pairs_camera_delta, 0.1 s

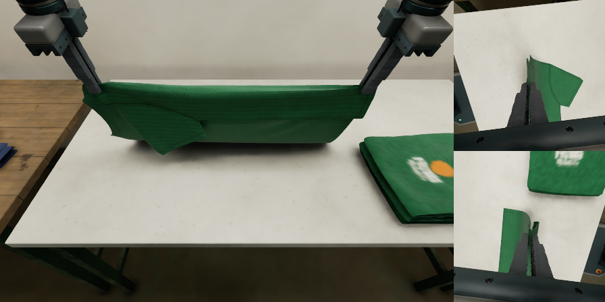R 321 -148 508, 0 54 84, -1 84 -54, 7. L -302 -149 508, -1 54 84, 0 -84 54, 4. Base. Head 0 48. Camera 559, 0 -67 -75

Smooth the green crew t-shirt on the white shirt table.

R: position x=+0 y=-11 z=-10 rotation rx=+0.7 ry=+0.3 rz=+0.3 grip=-1 | L: position x=+0 y=-11 z=-9 rotation rx=+0.7 ry=+0.1 rz=+0.0 grip=-4 | base forward=+0 left=+0 turn_left=+0.0
